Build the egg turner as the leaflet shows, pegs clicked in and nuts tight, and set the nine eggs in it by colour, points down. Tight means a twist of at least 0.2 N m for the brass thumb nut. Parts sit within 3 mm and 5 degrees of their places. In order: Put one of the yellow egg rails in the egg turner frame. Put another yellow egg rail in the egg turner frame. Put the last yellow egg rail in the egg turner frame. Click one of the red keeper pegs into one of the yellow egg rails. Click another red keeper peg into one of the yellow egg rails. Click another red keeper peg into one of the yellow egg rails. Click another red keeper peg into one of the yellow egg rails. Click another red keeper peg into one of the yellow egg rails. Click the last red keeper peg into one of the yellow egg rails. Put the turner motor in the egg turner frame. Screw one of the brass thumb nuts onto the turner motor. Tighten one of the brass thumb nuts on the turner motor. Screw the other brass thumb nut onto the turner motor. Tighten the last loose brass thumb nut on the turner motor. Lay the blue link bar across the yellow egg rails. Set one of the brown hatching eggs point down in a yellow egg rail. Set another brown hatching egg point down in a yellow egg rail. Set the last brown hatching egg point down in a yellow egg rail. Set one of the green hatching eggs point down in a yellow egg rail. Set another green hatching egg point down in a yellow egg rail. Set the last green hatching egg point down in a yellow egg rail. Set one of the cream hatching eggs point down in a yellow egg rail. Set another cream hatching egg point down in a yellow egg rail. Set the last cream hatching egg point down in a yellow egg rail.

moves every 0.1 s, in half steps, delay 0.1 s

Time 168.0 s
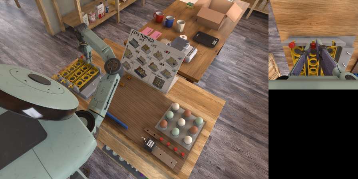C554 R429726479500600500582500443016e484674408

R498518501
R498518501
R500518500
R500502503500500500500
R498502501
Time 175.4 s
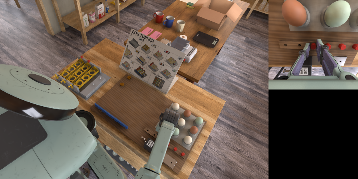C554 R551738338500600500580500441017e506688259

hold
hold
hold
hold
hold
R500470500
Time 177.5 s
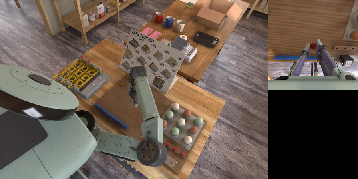C554 R512716386500600499581499441016e527667298

R431500588e528504616
R431500588e517500619
R429500586e513510622
R428500588e503508622
R427502590e487496618
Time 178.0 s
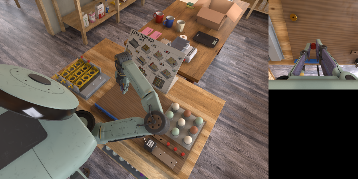C554 R493716408500600499581500441016e533667329

R429500589503498500500e481502616
R429500586e478516615
R432500587e467510611
R431502588e456498602
R431500588e448492595
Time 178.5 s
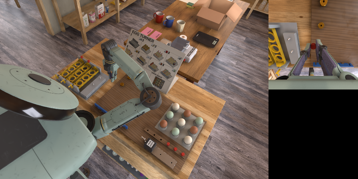C554 R474716432500600499581500442016e528669360

R431500588e441494593
R429500589e437498590
R429502589
R431504588503498500500
R436512582
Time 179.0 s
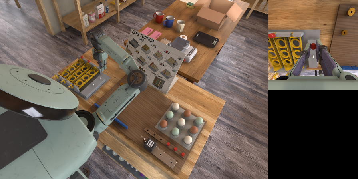C554 R456716454500600499581500442016e512668385

R446520572
R465528548
R483532525
R497522510
R502508503500500500500
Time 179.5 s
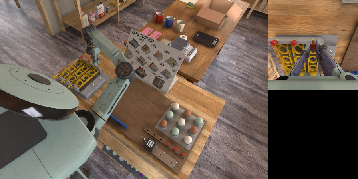C554 R443722469500600500582500443016e499671398

hold
R502500499
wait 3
R500502500
hold
R500506500
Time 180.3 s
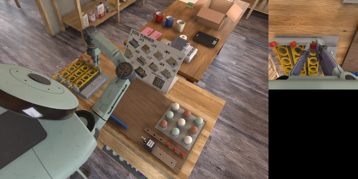C554 R444723469500600500582500443016e499672398

R499508498
R500510500
R500510500
R500512500
R500512500
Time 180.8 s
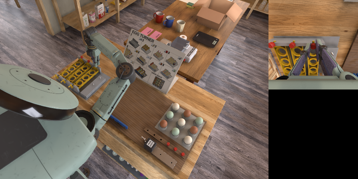C554 R443725469500600500582500443016e499673399

R500514500
R500516500
R501518502
R501518502
R501518502
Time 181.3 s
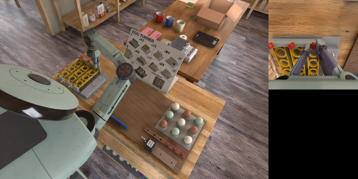C554 R443727469500600500582500443016e500673399

R501502502
R501500502
hold
hold
hold
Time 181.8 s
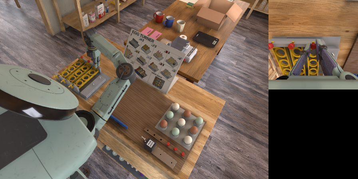C554 R443727469500600500582500443016e499673399

hold
R500500500502500499515
R500500500502500499511
hold
hold
R500496500
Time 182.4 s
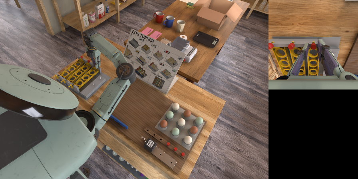C554 R443727469500600500582500443027e499673399

R500480500
R504462495
R523454471
R547456443500500500503
R568468423
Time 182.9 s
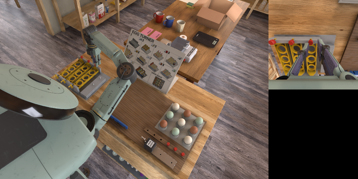C554 R446719466500600501582500443027e501670396

R573484414
R572496412
R574498411
R574500411
R574500411498502501500e559514407
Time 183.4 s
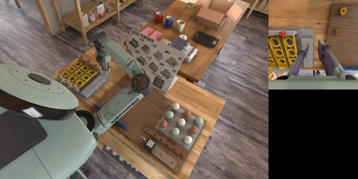C554 R465716444500600501582500443030e519666375

R572502412e552516405
R574502411e546516400
R574502411
R574500411497500500500
R574500411
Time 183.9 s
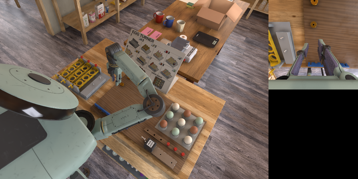C554 R484716421500600502581501442030e532670348

R574500411
R574500411
R574500411e498516385
R574502411e485506382
R574502411497502500500e478506385
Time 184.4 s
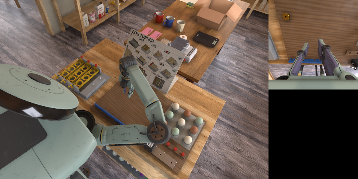C554 R503716398500600501581501442030e536675319

R574500411e464494387
R575500413e462500394
R574500411e454496397
R574500411e450498405
R574500411e449500416
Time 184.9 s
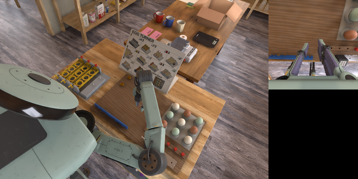C554 R522716376500600501581500441030e527676290

R575500413e444492424
R573500414e448496436
R572500412498502501500e455504446
R571502414e453494453
R572506415e458494459
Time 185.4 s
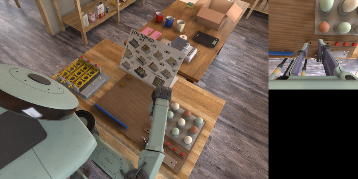C554 R541716353499600501580501441030e514676270

R572518415e468514464
R568532420
R556552434499500498500
R539564454
R521562477
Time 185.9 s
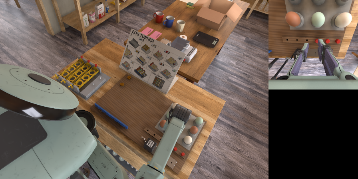C554 R558724333499600500580501441030e506680262

R509550491
R500528500
hold
hold
hold
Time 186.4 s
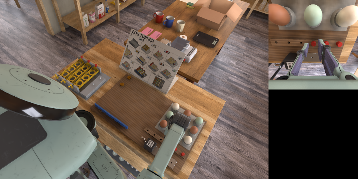C554 R560733331500600500580500441030e506686260

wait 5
R502502499
hold
hold
hold
R500512500
R502522499
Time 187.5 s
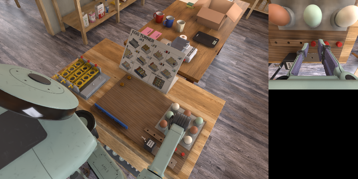C554 R560733331500600500580500441030e506686260

R502526499
R502520499
hold
hold
hold
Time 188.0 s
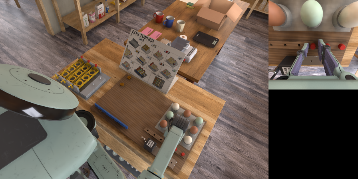C554 R560738331500600500580500441030e506688259

R500500500502502499470
hold
R500500500500500500500
hold
hold
hold
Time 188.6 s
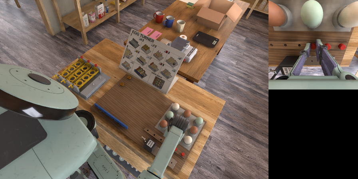C554 R560738331500600500580500440017e506688259

hold
hold
hold
hold
R497470500
R494438502
